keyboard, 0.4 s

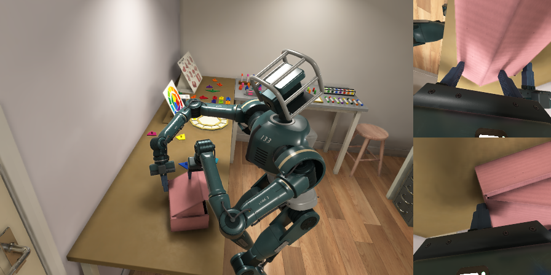R -146 846 914, 19 86 -48, 98 -12 17, 0. L 5 766 922, -6 94 34, -98 0 -19, 77. Base. Camera 916, 2 52 85, 100 -5 0

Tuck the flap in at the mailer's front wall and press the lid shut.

L> a12 f3 s2 k3 j15 x25
